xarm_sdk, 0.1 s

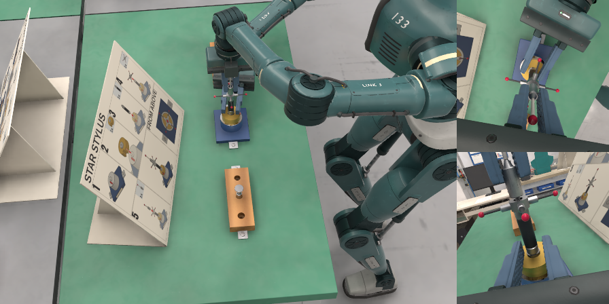R 492 2 70, 17 97 -15, 99 -17 0, 26. L 491 8 163, 1 -1 -100, -100 -3 -1, 13. Base. Camera 536 1060 1310, -2 -59 -80, -100 6 -2
right.set_servo_cartesian([491.8, 1.6, 69.6, 178.0, -81.6, 82.0])
right.set_gripper_position(204)
left.set_servo_cartesian([491.2, 7.7, 163.2, -179.6, -0.3, -88.1])
left.set_gripper_position(100)
base.move(0.0, 0.0, 0.0)

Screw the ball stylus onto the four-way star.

right.set_servo_cartesian([491.0, 0.3, 61.0, 180.5, -80.3, 79.6])
left.set_servo_cartesian([491.6, 8.0, 160.7, -179.9, -0.2, -88.1])
left.set_gripper_position(78)
base.move(-0.1, 0.0, 0.0)
